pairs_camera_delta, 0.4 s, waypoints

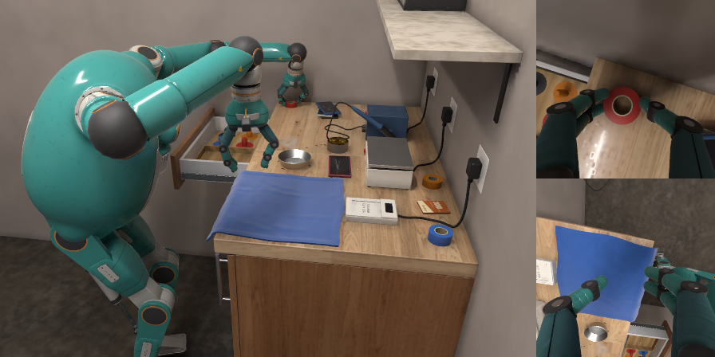R -42 -36 994, 1 88 47, -100 5 -6, 50, tips 0 -34 145, 12 33 146, -12 33 146. L 98 -316 1839, -3 62 78, 100 -5 8, 43, tips 0 27 145, 12 -30 146, -12 -35 146. Base. Camera 757, -1 -88 -47

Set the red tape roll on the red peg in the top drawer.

R: position x=+0 y=+0 z=+0 grip=+1 thumb thumb_x=+0 thumb_y=+0 thumb_z=+0 index index_x=+0 index_y=+0 index_z=+0 middle middle_x=+0 middle_y=+0 middle_z=+0 | L: position x=-1 y=-7 z=-4 rotation rx=+0.0 ry=+0.2 rz=-0.3 grip=-18 thumb thumb_x=+0 thumb_y=-11 thumb_z=-3 index index_x=+0 index_y=+13 index_z=-3 middle middle_x=+0 middle_y=+9 middle_z=-1 | base forward=+0 left=+0 turn_left=+0.0
